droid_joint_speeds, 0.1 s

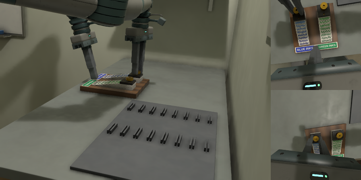R joints 81 16 -83 77 -100 93 111, 690 -55 64, 0 0 -100, -78 -62 0, 25. L joints 97 19 -114 119 -113 62 -107, 530 -6 35, 25 -17 -95, -57 -82 0, 0. Torso joints 783. Base. Camera 292 -1109 338, 33 89 -30, 94 -33 6

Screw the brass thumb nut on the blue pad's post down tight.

[-0.04, 0.00, 0.08, 0.00, -0.05, 0.05, 2.09, 0.90, 0.00, 0.00, 0.00, 0.00, 0.00, 0.00, 0.00, 1.00, 0.000, 0.000, 0.000, 0.00]
